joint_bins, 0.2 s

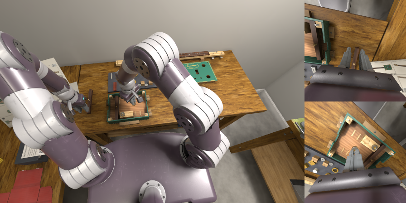R joints -38 32 18 98 -1 32 -6, 380 55 119, 0 -1 -100, -71 71 -1, 5. L joints 25 36 4 122 0 19 -25, 369 331 107, -1 -1 -100, 1 100 -1, 27. Torso joints 793. Base. Camera 7 -7 781, 47 -7 -88, -14 -99 0

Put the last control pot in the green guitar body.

115 126 130 131 128 125 140 0 128 128 128 128 128 128 128 73 128 128 128 128
